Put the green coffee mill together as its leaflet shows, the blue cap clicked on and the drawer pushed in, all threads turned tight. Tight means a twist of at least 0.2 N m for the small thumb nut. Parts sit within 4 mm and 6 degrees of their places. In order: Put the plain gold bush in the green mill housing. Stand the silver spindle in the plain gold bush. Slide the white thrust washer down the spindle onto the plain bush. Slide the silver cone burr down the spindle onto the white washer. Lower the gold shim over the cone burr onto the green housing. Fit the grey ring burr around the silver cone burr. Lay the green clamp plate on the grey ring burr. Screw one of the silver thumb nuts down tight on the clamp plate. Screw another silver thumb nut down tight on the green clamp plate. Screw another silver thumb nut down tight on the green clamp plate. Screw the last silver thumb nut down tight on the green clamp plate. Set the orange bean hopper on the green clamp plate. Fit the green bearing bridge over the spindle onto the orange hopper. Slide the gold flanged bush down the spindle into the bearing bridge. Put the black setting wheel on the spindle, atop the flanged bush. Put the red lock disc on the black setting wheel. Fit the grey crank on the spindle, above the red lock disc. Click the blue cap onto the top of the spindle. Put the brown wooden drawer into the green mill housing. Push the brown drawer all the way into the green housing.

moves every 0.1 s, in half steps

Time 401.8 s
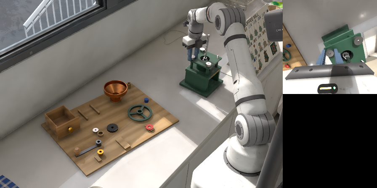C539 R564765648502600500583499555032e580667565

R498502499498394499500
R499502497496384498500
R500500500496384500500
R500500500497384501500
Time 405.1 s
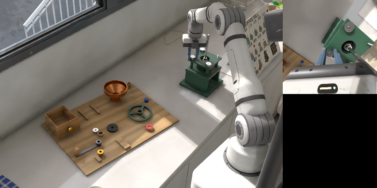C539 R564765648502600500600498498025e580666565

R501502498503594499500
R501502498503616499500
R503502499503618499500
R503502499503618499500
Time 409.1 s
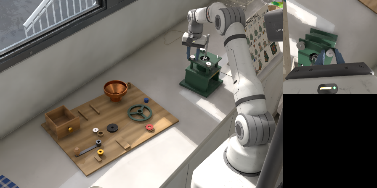C539 R564765648502600501402502521033e580666565

R500504496494384499500
R501504498496386500500
R501504498496386500500
R502504496496384500500
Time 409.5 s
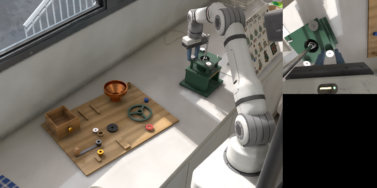C539 R563765648502600500419502442033e580667565

R501504498496384498500
R502504496496384498500
R500504500497384501500
R499504502497384501500
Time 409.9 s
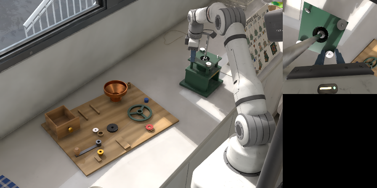C539 R564765648502600500489501401033e580666565

R497504501497384501500
R496504500496384500500
R494504499496386500500
R496504500496386500500
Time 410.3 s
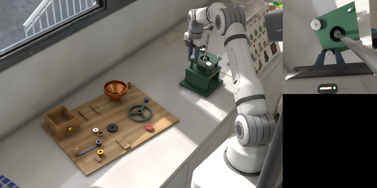C539 R564765648502600500565499424033e580667565

R496504498497392501467
R497504496497430501500
R499504497498472499500
R501504498498494499500
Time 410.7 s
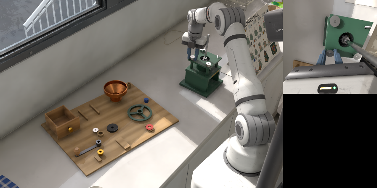C539 R563765648502600501591499458025e580666565

hold
hold
hold
hold
R501504498500546500500
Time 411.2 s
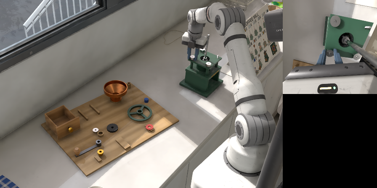C539 R564765648502600501590499456025e580667565

R501506498501594498500
R501506498503616499500
R502506496503618499500
R502504496503618499500
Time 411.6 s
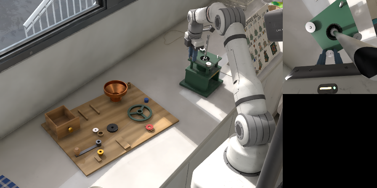C539 R563765648502600501530500405025e580666565

R502504496501618498500
R502504496500618500500
R502504496503618499500
R502504496503618499500
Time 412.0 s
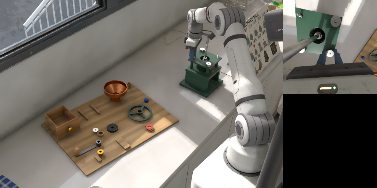C539 R563765648502600500450501413025e580667565

R502504496503618499500
R502504496503618499500
R502504496503618499500
R502506496503618499500
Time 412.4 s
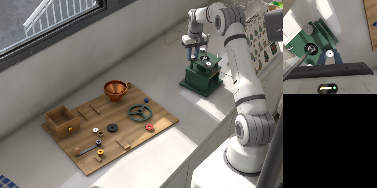C539 R564765648501600500402501479025e580667565

R502506496503618499500
R502506496501618498500
R501506498501620498500
R504504502501620498500
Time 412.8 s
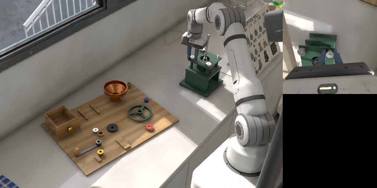C539 R563765648501600500418501557025e580666565

R505504503503614499500
R505504503503576499500
R508504502501532498500
hold
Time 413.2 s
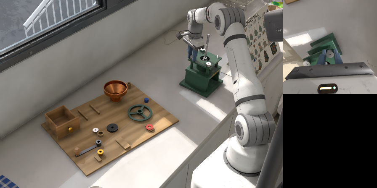C539 R563765648501600500449500586025e580666565

hold
R509504500499540497500
R509504500501576498500
R507504499502594496500
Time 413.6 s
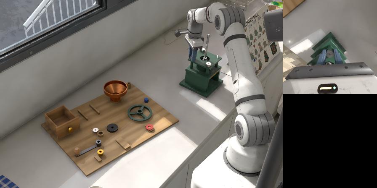C539 R563765648501600501479500598025e580666565

R505504498501596498500
R505504498501596498500
R506504497501590498500
R504504497501558498500
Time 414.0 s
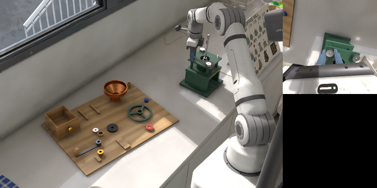C539 R564765648502600500540499592025e580667565

R502504496500526500500
hold
hold
R500500500500500500500
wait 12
R500500500500500500510
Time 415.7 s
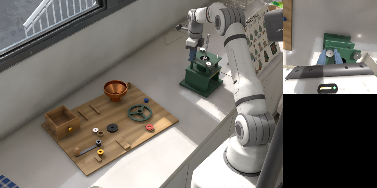C539 R564765648502600500543499590025e580667565

R500500500500500500509
hold
hold
R500494500
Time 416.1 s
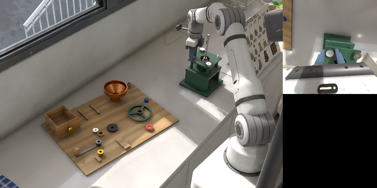C539 R564765648502600500543499590034e580667565

R501486498500504500500
R499468497
R496442495
R482436486501492498508
